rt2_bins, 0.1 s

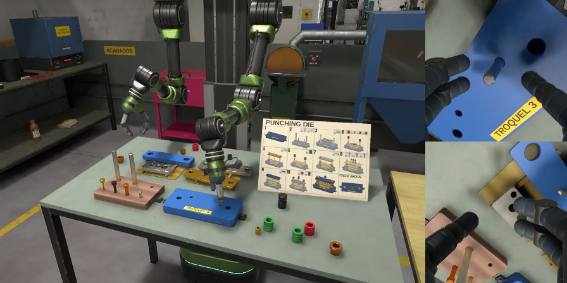R 432 -247 1053, 0 0 -100, -77 64 0, 33, tips 0 -26 146, 12 24 146, -12 24 146. L 640 175 949, -25 -4 -97, 86 46 -24, 48, tips 0 33 146, 12 -32 147, -12 -32 146. Base. Camera 1504 453 1540, -87 -29 -40, -31 95 -2

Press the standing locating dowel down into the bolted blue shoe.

0 128 128 128 128 128 128 188 128 128 128 128 128 128 128 128 128 128 128 131 128 128 128 156 128 128 128 128 128 128 128 128 128 128 128 128
